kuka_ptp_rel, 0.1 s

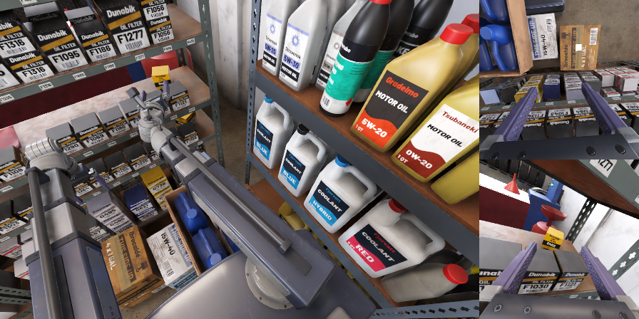R joints -10 43 43 -77 -33 -120, 748 -179 1065, 92 -38 -12, -32 -89 33, 80. L joints 0 77 84 0 -90 0, 610 170 856, 0 0 -100, 0 100 0, 80. Torso joints 605. Camera 21 -42 1547, 49 -34 -80, -57 -82 0

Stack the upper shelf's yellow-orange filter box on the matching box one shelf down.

R: PTP_REL {A1 0.90, A2 8.9, A3 8.9, A4 -0.29, A5 1.03, A6 -4.45}
